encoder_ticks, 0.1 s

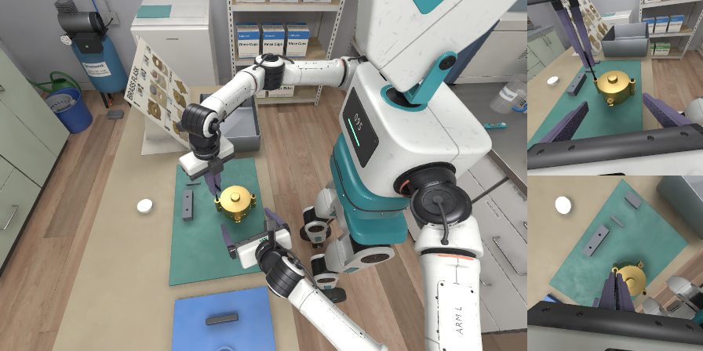R joints 94 -3 -84 58 -90 96 114, 519 46 1016, 0 0 -100, -80 -60 0, 5. L joints 52 73 -69 123 -76 33 -39, 428 127 966, 30 -76 -57, -93 -36 -1, 128. Torso joints 393. Base. Camera 419 445 1615, -6 -60 -80, -100 5 4
3113,2018,1090,2712,1026,3146,3347,5,2642,2883,1263,3444,1181,2424,1608,128,393,0,0,2048

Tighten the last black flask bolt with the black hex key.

3113,2018,1090,2712,1027,3146,3329,0,2641,2884,1263,3444,1181,2424,1607,128,393,0,0,2048
